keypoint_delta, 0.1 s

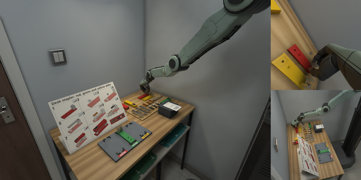R 100 550 1210, 31 91 28, -73 4 68, 19, tips 19 37 148, 31 75 150, 8 75 149, -13 48 74. Base. Camera 1383, -1 41 91, 100 2 0

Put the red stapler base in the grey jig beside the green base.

R500500500490500510511499490t503528489i498485495m499487494r500501497 B500500500
